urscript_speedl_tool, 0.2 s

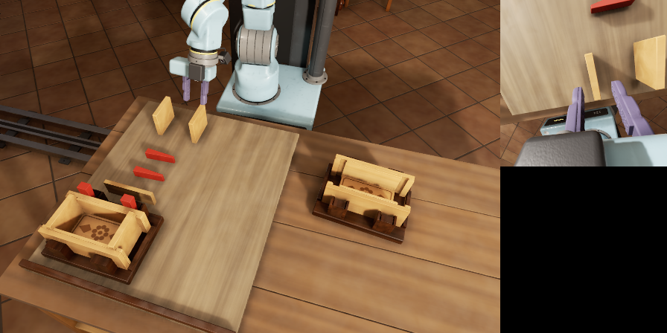R -119 558 659, -11 94 -32, -95 0 32, 34. Camera 689, 0 78 62, 100 0 0

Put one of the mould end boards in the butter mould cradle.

speedl(in_tool([-0.001, 0.012, 0.008, 0.01, 0.00, -0.05]), a=5)
rq_move(133)
